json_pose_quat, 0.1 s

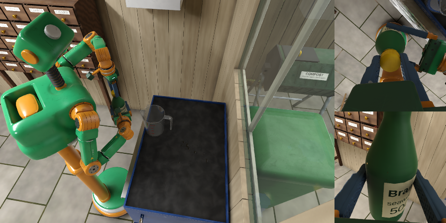R 255 2 128, 27 94 -23, 96 -27 0, 70. L 253 -6 240, 0 2 -100, 6 -100 -2, 32. Camera 64 -731 976, 35 50 -79, 81 -59 -1
{"right": {"position": [0.255, 0.002, 0.128], "rotation": [0.374, -0.627, -0.473, -0.494], "gripper": 0.070}, "left": {"position": [0.253, -0.006, 0.240], "rotation": [0.009, -0.999, -0.031, -0.002], "gripper": 0.032}}

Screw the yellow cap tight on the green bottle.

{"right": {"rotation": [0.378, -0.624, -0.475, -0.492], "gripper": 0.064}, "left": {"position": [0.252, -0.006, 0.237], "rotation": [0.015, -0.997, 0.078, -0.002], "gripper": 0.001}}
